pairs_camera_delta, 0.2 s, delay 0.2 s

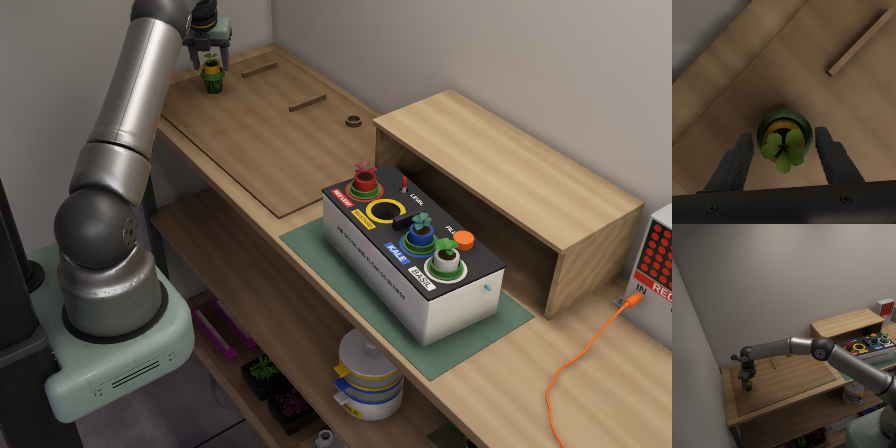R -288 -369 1794, 2 58 81, 100 4 -5, 57. Base. Camera 921, 0 -78 -63

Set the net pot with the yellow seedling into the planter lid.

position x=+1 y=+8 z=+6 grip=-3 | base forward=+0 left=+0 turn_left=+0.0
